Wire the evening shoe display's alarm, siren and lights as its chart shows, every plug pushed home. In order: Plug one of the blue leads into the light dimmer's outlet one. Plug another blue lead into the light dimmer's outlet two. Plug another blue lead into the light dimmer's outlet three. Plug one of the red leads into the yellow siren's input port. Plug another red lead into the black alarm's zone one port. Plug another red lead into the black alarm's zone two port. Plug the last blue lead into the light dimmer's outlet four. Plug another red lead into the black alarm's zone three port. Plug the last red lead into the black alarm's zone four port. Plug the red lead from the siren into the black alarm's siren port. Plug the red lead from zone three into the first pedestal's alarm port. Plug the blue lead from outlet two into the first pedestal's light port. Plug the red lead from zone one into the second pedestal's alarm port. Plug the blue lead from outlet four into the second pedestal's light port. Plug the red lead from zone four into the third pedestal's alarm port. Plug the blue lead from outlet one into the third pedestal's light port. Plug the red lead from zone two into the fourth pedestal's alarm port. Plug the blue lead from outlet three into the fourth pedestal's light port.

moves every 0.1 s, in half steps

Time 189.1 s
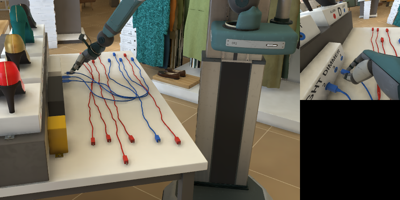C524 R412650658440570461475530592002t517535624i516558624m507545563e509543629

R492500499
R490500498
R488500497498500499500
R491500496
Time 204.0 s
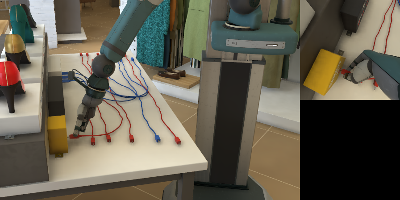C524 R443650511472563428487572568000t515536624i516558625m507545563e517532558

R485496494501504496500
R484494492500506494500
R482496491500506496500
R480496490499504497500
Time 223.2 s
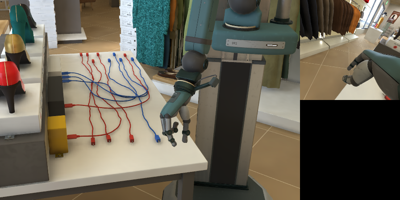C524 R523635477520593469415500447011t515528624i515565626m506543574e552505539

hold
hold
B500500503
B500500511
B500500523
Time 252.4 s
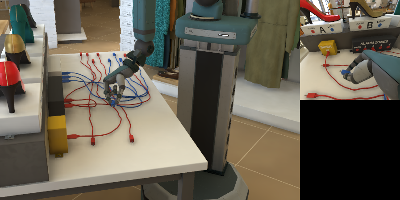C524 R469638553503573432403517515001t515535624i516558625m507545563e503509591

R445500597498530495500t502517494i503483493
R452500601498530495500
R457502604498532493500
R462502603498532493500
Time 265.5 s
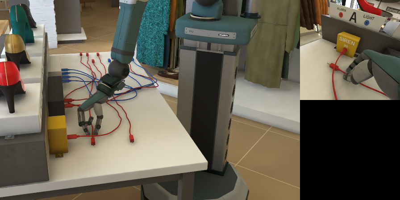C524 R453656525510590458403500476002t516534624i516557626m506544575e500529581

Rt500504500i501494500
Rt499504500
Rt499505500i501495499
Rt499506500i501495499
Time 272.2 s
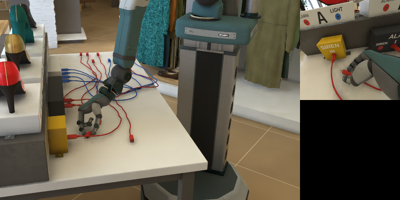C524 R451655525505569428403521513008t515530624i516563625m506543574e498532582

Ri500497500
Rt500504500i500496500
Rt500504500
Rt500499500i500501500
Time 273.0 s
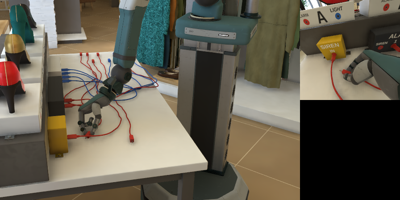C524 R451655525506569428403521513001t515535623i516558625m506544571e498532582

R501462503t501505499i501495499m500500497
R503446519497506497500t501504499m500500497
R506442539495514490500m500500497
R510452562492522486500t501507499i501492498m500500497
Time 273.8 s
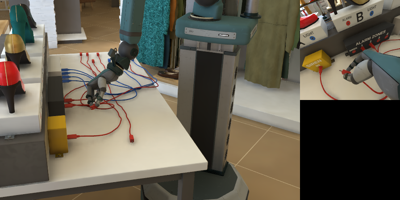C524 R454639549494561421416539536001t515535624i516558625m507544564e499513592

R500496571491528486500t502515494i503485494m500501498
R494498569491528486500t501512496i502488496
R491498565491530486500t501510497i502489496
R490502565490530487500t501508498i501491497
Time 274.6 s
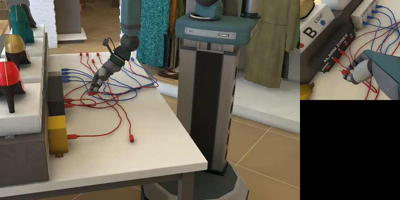C524 R449639576468552421449561560003t516534624i516559625m507545563e494509605

R478506562491530490500t501507498i501493498
R476508561491530490500
R471510562491532490500t500507498
R463516561491532490500t500509497i501491497
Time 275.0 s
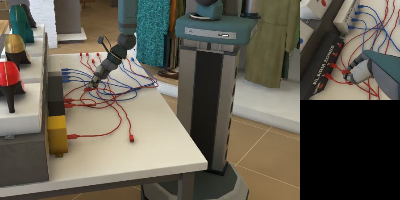C524 R442641589454549426468569565002t516535624i516559625m507545563e491510612

R455522555490530492500t500507498i500493498
R451526537492524493500t501508498i501491497
R451526515494518493500t501510497i502489496
R460522504495510496500t501511496i502487495
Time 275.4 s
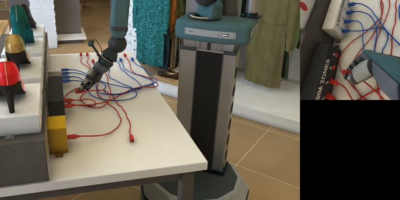C524 R432647595445547431483574565002t515535624i516558625m507545563e486515616

R472516500t501513496i502486495
R485510500500502500500t501511497i502488496
R491506501t500506499i501493498
Rt500505499i501494498
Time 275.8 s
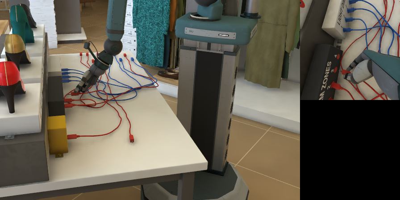C524 R429649595444547432484575565002t515535624i516559625m507545563e485518616

hold
hold
R498502499499500504500
R495506496500498506500
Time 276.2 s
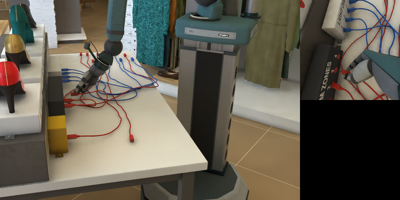C524 R428649595444546431483574564002t515535624i516559625m507545563e484519616

R493506497500498506500
R493504497500498506500
R490500498
R488500497
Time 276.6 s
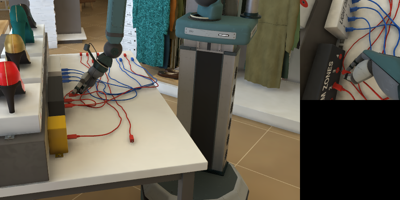C524 R426650594443544431479574564002t515535624i516559625m507545563e483521616

R488500497
R488500497
R488500497500502500500
R490500498499502497500
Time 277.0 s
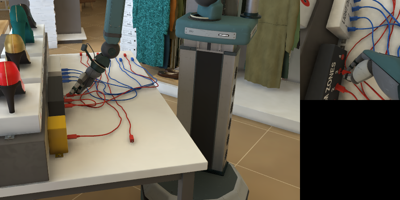C524 R424650594443544431480574564002t515535624i516559625m507545563e483521616

hold
Rt502507497i501492497
Rt502509497i501490497
Rt502511496i502489496
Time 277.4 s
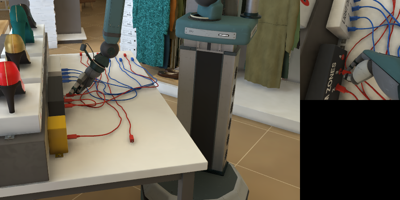C524 R424650594443545431481574564002t515535624i516558625m507545563e483521616

Rt502513496i502487495
R496500499t503515495i503485494
hold
R497500501501500503500
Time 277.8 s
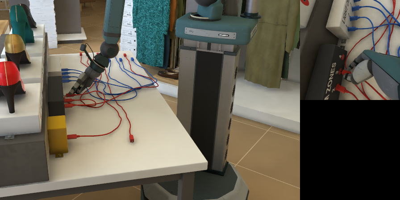C524 R424650594443545431481574564001t515535624i517558625m507545563e483521616

R499500502501498503500
R508500501
R516498502
R521496506499500502500t501510497i500491497
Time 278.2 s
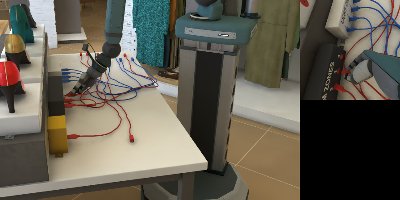C524 R426650594443544431479574564002t516535624i517558625m507545563e483521616

R521496506t501505499i500495499
R514496503i500495498
R508498501i501494498
hold
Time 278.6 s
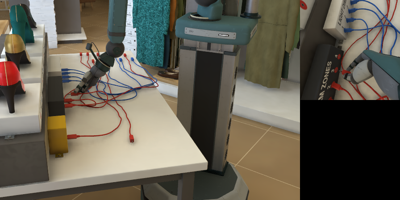C524 R429649595443544431479574564003t516534624i516559625m507545563e484520616

hold
hold
hold
hold
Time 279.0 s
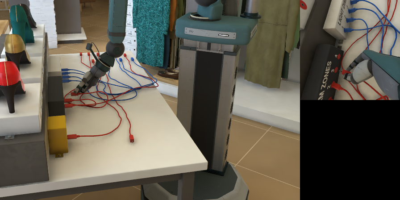C524 R429649595443544431479574564003t516534624i516559625m507545563e484520616

R495502496497502501500
R490504494496504500500
R488504493497502501500
R489502496
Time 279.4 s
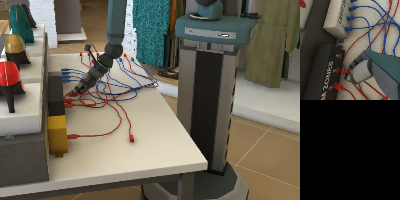C524 R427650594441542431479575563003t516534624i516559625m507545563e483521615

R488500497
R488498497
R487500499501502498500
R489502500499502497500
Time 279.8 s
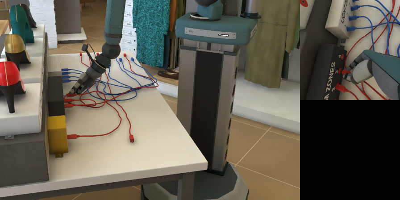C524 R424650593441543431480575563002t516534624i516559625m507545563e483522616

hold
Rt500508498i501492498
R496500499t501509497i502490497
Rt501511497i502489496
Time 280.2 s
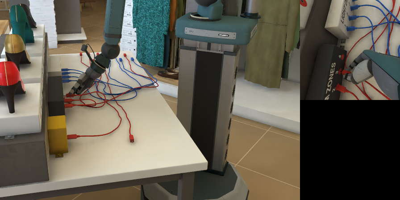C524 R424650593441543431481575563002t515535624i516558625m507545562e483522616

Rt502515495i503484494
R492498499500502500500t503523490i504476489m500500501
R486498497499502497500t504526488i505474487
R483498493498504495500t504527488i505473486
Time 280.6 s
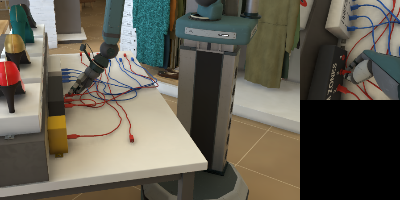C524 R423650593441543432483576563000t515536623i516558625m507545563e483522616

R483498493497506492500t504526489
R483496493498506495500m500500499
R481496493499504497500i505473487
R480496490499502497500
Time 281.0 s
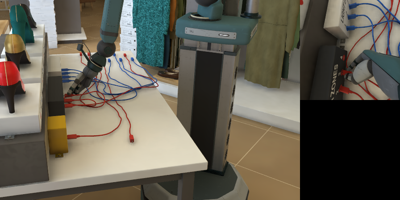C524 R421650593441545433489578562000t513536623i516558625m507545562e483521616

R480496490
R484498492498502499500
R486496492498502499500
R485498494500498504500
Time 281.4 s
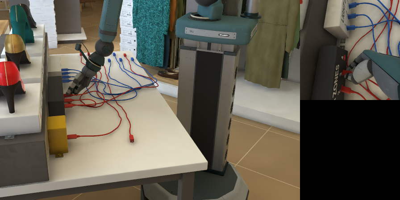C524 R421650593441546434491578562000t513537623i516558625m507545562e484521615

R486500497502492512500
R492500499502492512500t508525489
R498502499501494509500
R502502501502494507500
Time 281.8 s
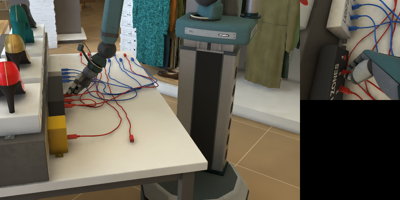C524 R421650593441543432483576563000t515536624i517558625m507545562e483522616

R504502501503494508500
R504502501
Rt504524490i504476489
Rt503517494i502483493m500501500
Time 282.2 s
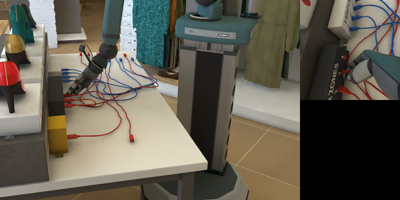C524 R421650593441543431479575563000t516536624i516558625m507545562e483523616

hold
Rt502514495i502486494
R500500500t501505498i501495498m500499500
R498500499t500499500i500501500
Rt500497500i500503500
R501498503t500496500i499505500
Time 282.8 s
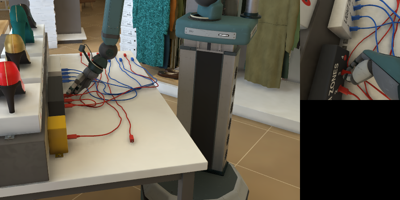C524 R421650593441543431480575563005t516533624i516560625m507545562e483523616

R512490513500502500500
R525478523t500497500i500502500m500500501
R538462517503498503500i500501500m500500502
R545454500506490507500t499499500m500500505
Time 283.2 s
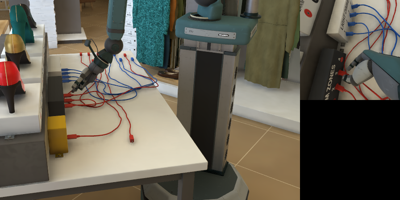C524 R428644597441543431478573564010t516530624i515564625m507544564e485517618

R549464474510480508500m500497507
R551480451512470509500i500501500m499499508
R548492444513468510500
R544496442513468510500m500501504
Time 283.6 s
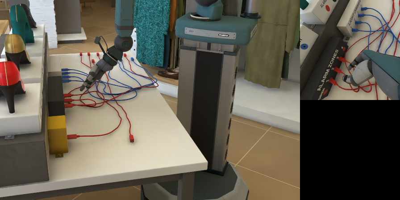C524 R439640587454546424459565564010t515529624i515565625m506543572e489512613

R542498443513468511500
R540500443513468511500m500501502
R539502444513468511500
R538500446515468512500
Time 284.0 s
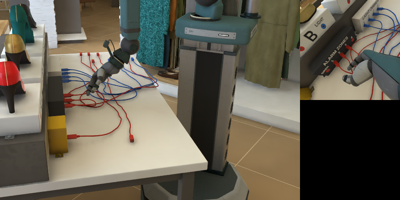C524 R447641575469550419439555558010t515529624i515565625m506544574e491513606

R538500448514468514500
R538500448512468513500
R538500448512468513500
R538500448512468513500
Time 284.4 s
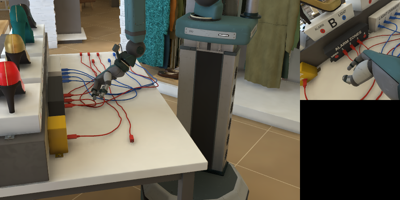C524 R456641565483556419422542546010t515529624i515565625m506544574e494513599

R538500448511468515500
R538500448511468515500
R538500448511470515500
R538500448511470515500
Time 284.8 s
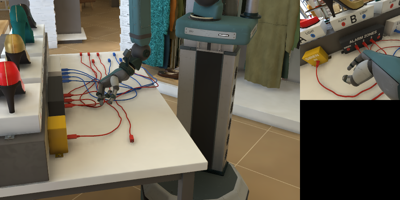C524 R464641554495562422409529529010t515529624i515565625m506544574e498514593

R538500446511468517500
R541500445511468517500
R541502445511470517500
R542504443509470516500
